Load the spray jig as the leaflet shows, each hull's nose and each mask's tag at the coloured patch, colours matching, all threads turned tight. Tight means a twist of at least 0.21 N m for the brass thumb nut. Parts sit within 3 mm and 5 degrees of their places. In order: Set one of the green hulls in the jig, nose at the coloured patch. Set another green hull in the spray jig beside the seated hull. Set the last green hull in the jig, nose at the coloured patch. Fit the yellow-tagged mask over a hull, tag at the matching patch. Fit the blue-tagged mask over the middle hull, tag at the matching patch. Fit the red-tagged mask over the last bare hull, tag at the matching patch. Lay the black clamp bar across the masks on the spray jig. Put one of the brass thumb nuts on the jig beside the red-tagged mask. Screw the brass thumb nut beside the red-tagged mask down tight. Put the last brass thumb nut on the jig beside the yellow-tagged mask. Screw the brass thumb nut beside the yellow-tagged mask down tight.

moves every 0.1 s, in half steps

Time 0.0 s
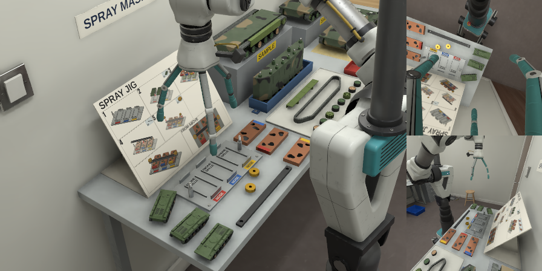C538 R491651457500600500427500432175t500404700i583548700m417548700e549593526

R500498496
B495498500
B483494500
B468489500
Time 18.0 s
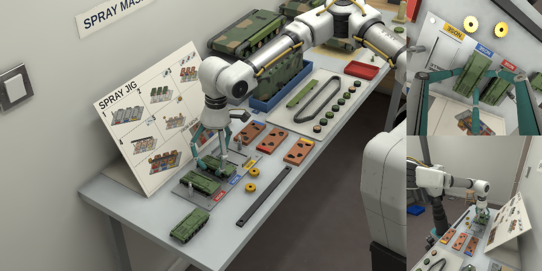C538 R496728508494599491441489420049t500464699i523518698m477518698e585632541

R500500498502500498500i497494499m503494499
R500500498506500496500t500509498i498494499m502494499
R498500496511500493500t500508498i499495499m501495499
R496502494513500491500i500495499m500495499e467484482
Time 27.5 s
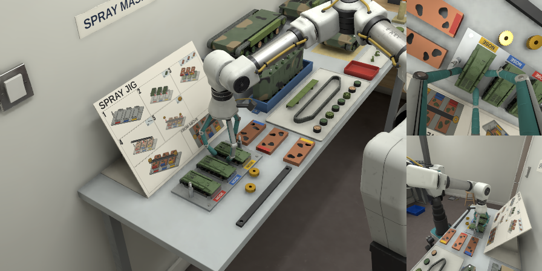C538 R504730526501600501440501420055t500461699i525519698m475519698e590630543

Rt500493500i511503501m490503501
Rt500496500i510502501m491502501
Rt500501500m494501501
R500490496i503500500
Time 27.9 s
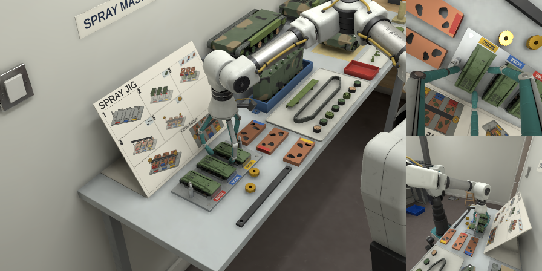C538 R504730526501600501440501420071t500457699i535521699m465521699e590630543

R500480498m498500500
R500460498
R502442498t500499500i502501500m498500500
R502434496500498502500t500494500i506503500m494503500
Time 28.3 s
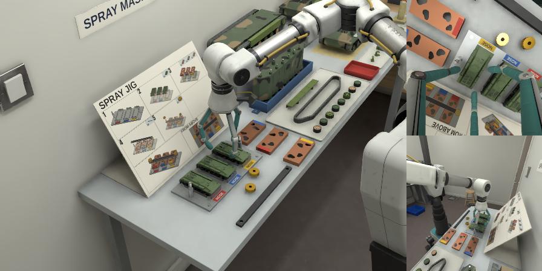C538 R505723526501600501440501420073t500457699i537522699m463521699e591628543

R506436496498494502500i505503500e516468499
R526454496498478500500
R550472497498458500500
R588488496498430500500
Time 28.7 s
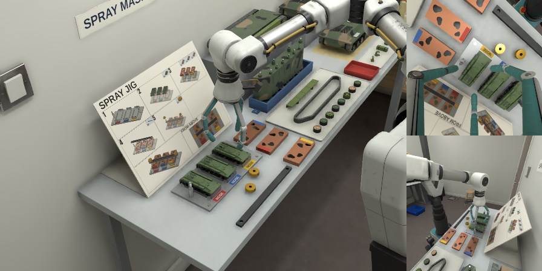C538 R510716525500600500454500411084t500452699i541524699m458524699e596623544

R621494494500404500500e616508528
R645496492500384500500e641512525
R655498490500372500500
R657506490500370500500
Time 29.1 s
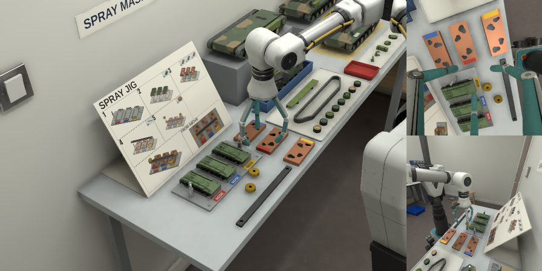C538 R534715525499600500520500402084t500452699i541524699m458524699e618625548

R653518490500372498500
R635534491500388498500e631528491
R609548491500408498500
R573546493500436498500
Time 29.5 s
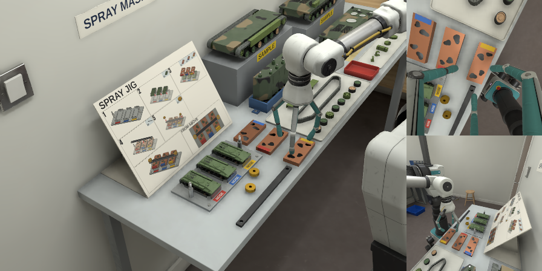C538 R557722524499600500575500434084t500452699i541524699m458524699e642630548

R542538495500462498500
R518522497
hold
hold
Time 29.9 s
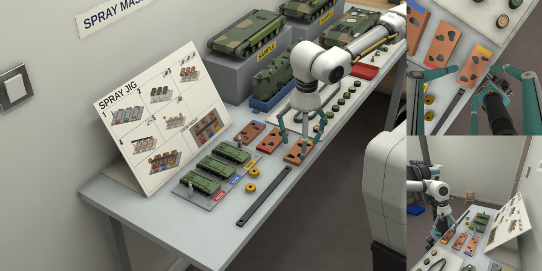C538 R561726524500600500582500443084t500452699i541524699m458524699e647633547

hold
R500510494500500500500
R501520492
R501530492
R500532496t500503500i498498500m502499500
